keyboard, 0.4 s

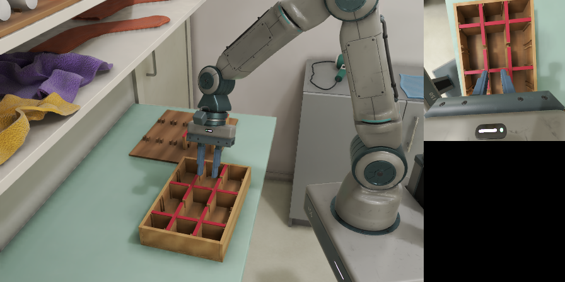R -19 598 825, -11 93 -34, -96 -1 29, 26. Base. Camera 1561, -1 53 85, 100 1 0

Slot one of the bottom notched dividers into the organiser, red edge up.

> a15 f1 w94 k1
